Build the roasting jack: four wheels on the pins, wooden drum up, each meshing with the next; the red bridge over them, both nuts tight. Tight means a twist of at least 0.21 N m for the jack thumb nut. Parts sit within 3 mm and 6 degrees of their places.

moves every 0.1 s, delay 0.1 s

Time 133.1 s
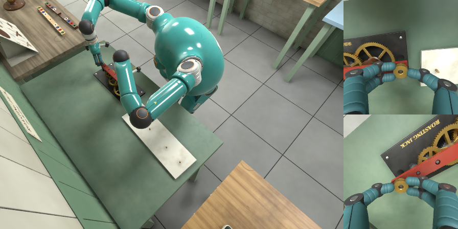C559 R392716473500600499527499404022t500479629i512517630m488518631e400662548 L444716420500600500555500417021t500521629i512483631m488483630e470673351

R500499499501495500500t500497500i500503500m500503500 L500499500500494500500t500502500i500497500m500497500e500496501
R500499500500476500500 L500499500500477500500t500502500
R500500500500456500500 L500500500500458500500e502491499
R500501501500447501500t500500499i500502500m500501500 L500500500500448500500t500499500i500498500m500498500
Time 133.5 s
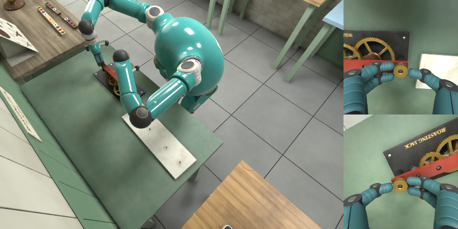C559 R393716473500600500558500419027t500476629i512520630m488521631e399662547 L444716420500600500580500440026t500523629i512480631m488480630e470670351

R500500500500445501500t500501500e499501500 L500500500500446500500t500499500
R500500500500445500500 L500500500501447500500i500499500
R500500500500445500500 L500500500501447500500
R500500500500444500500 L500500500500446500500e502492499
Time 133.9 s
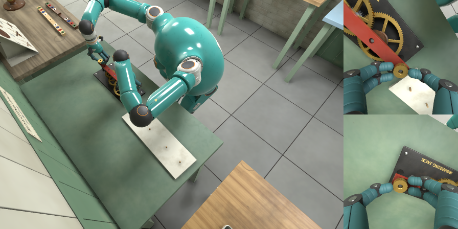C559 R393716473500600500599500488027t500477629i512521631m488521631e399664547 L444716420500600500599500515027t500522629i512479631m488479630e471668351

R500500500500444501500 L500500500500446500500
R500500500499445501500 L500500500501447500500
R500500500500445500500e500502500 L500500500501447500500e502490501
R500500500500445500500 L500500500500446500500
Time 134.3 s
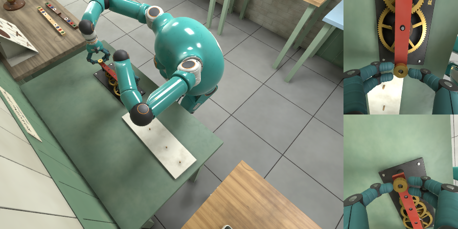C559 R392716473500600500576500565027t500477629i512521631m488521631e399666547 L444716420500600500558500582027t500522629i512479631m488478630e472664351

R500500500500444500500 L500500500500446500500
R500501500500444501500 L500500500501447500500
R500500499500445501500e500502500 L500500500501447500500e501491499
R500500500500445500500 L500500500500446500500
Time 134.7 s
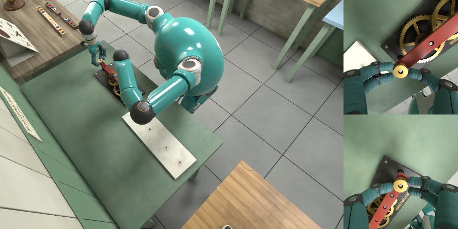C559 R392716473500600500513500599027t500477629i512521631m488521631e399667547 L444716420500600501491499600027t500522629i512479631m488478630e472662351

R500500500500445500500 L500500500500446500500
R500501500500445500500 L499500500500447500500
R500500500500445500500 L500500500501447500500e503490501
R500500500499445500500e500502500 L500500500501447500500
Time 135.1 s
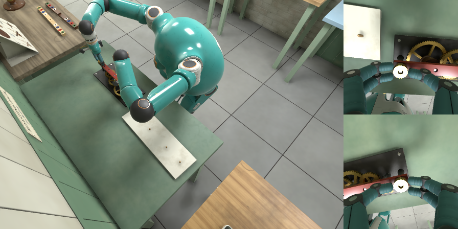C559 R392716473500600500428500570027t500477629i512521631m488521631e398669547 L444716420500600500416500554027t500522629i512479631m488478630e473658351

R500500500499444500500 L500499500500446500500
R500500500500444501500 L500499500500446500500
R500501500500445501500 L500501500501447500500
R500500500500445500500e500501501 L500500500501447500500
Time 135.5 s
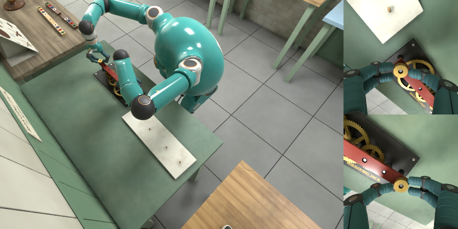C559 R392716473500600500400500504027t500477629i512521631m488521631e398670547 L444716420500600500401500487027t500522629i512479631m488478630e474655352

R500500500500448500500 L500500500501447500500e502491503
R500499500500468500500 L500500500500446500500
R500500500500488500500 L500500500500450500500
L500499500501469500500
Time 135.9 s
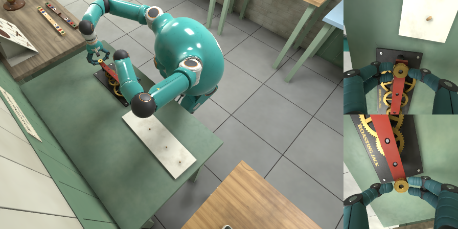C559 R393716473500600500415500447027t500477629i512521631m488521631e398671546 L444716420500600500440500420027t500522629i512479631m488478630e475652352

R500500500 L500500500501489500500
L500500500500498500500
hold
hold
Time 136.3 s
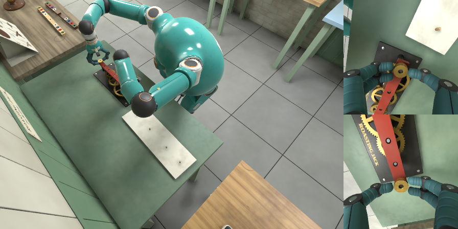C559 R392716473500600500416500446027t500477629i512521631m488521631e398671546 L444716420500600500456500410027t500522629i512479631m488478630e475651352

R500501500500501500500t500504500i500496500m500495499 L500501500500501500500t500496500i500504500m500504500
Rt500505500i500495500m500494499 Lt500495500i500505500m500505500
R500501500500501500500i500495500 L500501500500501500500t500500501i500505500
R500500500500505500500t500499500i500495500m500499500 L500501500500505500500i500502500m500505500
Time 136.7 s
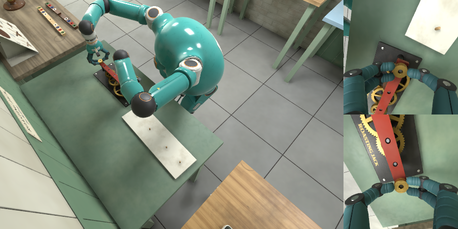C559 R392716473500600500415500448021t500480630i512518631m488518631e398671547 L444716420500600500455500411021t500520630i512482631m488482630e475651352

R500501500500522500500t500505497i500496498m500495498 L500501500500524500500t500498499i500502499m500502500e499502501
R500501500500539500500t500511494i500491495m500490495 L500501500499544500500t500491495i500507496m500506497
R500500501500547500500t500516490i500488492m500486492 L500500500499554500500t500485491i500512493m500510494
R500500501500549499500t500515491 L500500499499556500500t500484490i500514492m500512493
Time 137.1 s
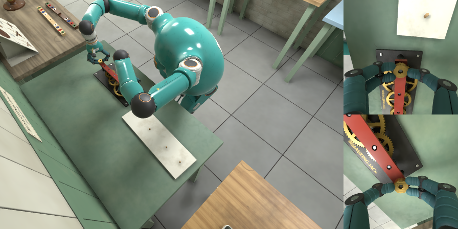C559 R392716473500600500401500485020t500481629i512517631m488517631e398671547 L444716420500600500421500439020t500520629i512482631m488484630e474652352

R500500501500549499500t500516491i500486492m500485492e501495501 L500500499499556500500t500483491i500515493m500513494e499506498
R500500501500549499500 L500500499499555500500m500513493
R500500501500550499500 L500500499500555500500
R501500501501550499500 L500501499500556500500i500516492
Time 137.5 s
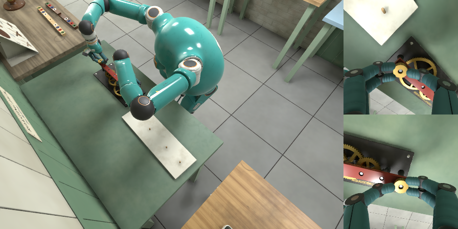C559 R392716473500600499417500555019t500481629i512517631m488517630e398669547 L444716421500600500402500518019t500519629i512482631m488483631e473656352

R501500501501549500500 L500501499499556501500e499506499
R501500501500549500500 L500501499499555501500
R501500501500549499500 L499501499500555500500
R501500501500548499500 L499501499500553500500
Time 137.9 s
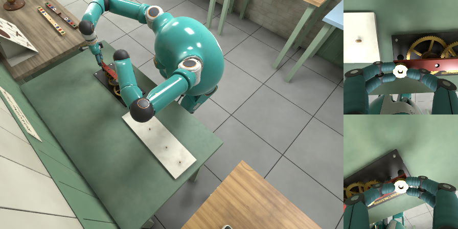C559 R392716473500600500485500599019t500481629i512517631m488517631e398668547 L444716420500600500456500590019t500519629i512482631m488483630e472660351

R501500501500539500500e501495502 L499501499500542501500e501503499
R501500500500529500500 L499501499500530501500
R501500500500524499500 L499501499500525500500
R501500500500523499500 L499501499500523500500
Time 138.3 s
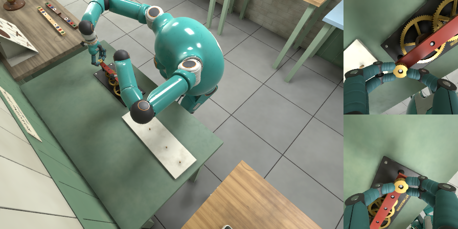C559 R392716473500600500533500594019t500481629i512517631m488517631e399667547 L444716420500600500507500600019t500519629i512482631m488483630e472662351

R501500500500523500500 L499501500500523500500
R501500500500523500500 L498501500500523500500
R501500500500522500500 L498500500500523500500
R501500500500523500500 L498500500500523500500
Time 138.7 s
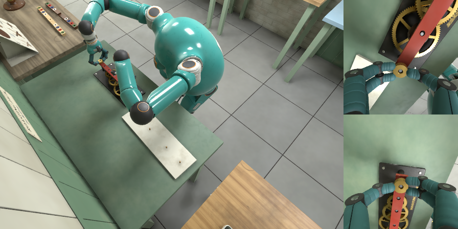C559 R392716473500600500563500578019t500481629i512517631m488517631e399666547 L444716420500600500541500591019t500519629i512482631m488483631e472663351

R501500500500523500500 L499501500500523500500
R501500500500523500500e501496502 L499501500500523501500
R501500500500523500500 L499500500500523500500
R501500500500521500500 L498500500500521500500
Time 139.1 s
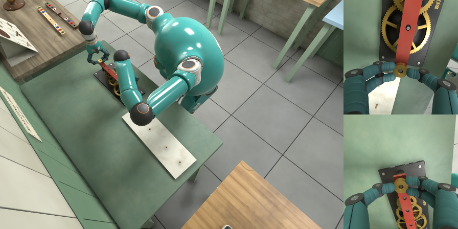C559 R392716473500600500586500551019t500481629i512517631m488517631e399665547 L444716420500600500569500572019t500519629i512482631m488483631e471665351

R501500500499513500500 L498500501500513500500
L499500501500505500500
R501500500500501500500
hold
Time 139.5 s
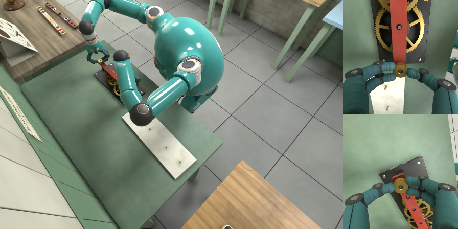C559 R392716473500600500591500540019t500481629i512517631m488517631e399665547 L444716420500600500577500563019t500519629i512482631m488484631e471666351

hold
R501500500500508500500 L499500501500508500500
R501500500500516500500 L499500501500517500500e500498500
R501500500500519500500 L499500501500520500500
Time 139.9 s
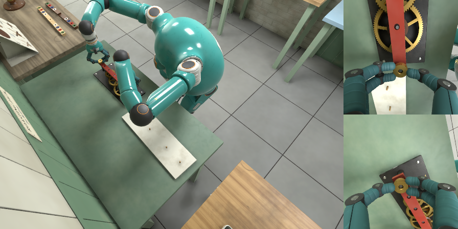C559 R392716473500600500596500529019t500481629i512517631m488517631e399665547 L444716420500600500584500554019t500519629i512482631m488484630e471666351

R501500500499520500500 L499500501500519500500
R501500499499521499500 L499500502501512500500
R501500499500519499500
R501500499500512500500
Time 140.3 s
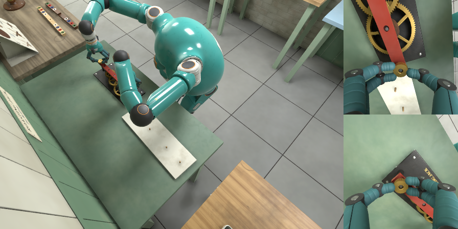C559 R392716473500600500600500504019t500481629i512516631m488517631e399665548 L444716420500600500592500539019t500519629i512482631m488485630e471666351

hold
hold
Rt500512494i500490495m500488494 L499500502500502500500t500488494i500513494m500509495
R501500499499502500500t500504498i500496498m500496498 Lt500496498i500505498m500503498
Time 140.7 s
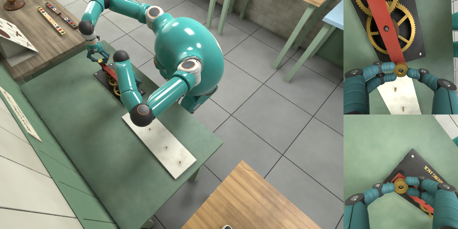C559 R392716473500600500600500498019t500481629i512516631m488517631e399665547 L444716420500600500592500538019t500519629i512482631m488485630e471666351

R501499499t500499500i500501500m500501500 Lt500501500i500499500m500499500
R501499499500500500500t500498500i500503500m500502500 Lt500502500i500498500m500497500
Rt500497500i500504500m500504500 Lt500503500i500496500m500496500
R500498500t500496500i500505500m500505500 L499498502500499500500t500504500i500495500m500495500
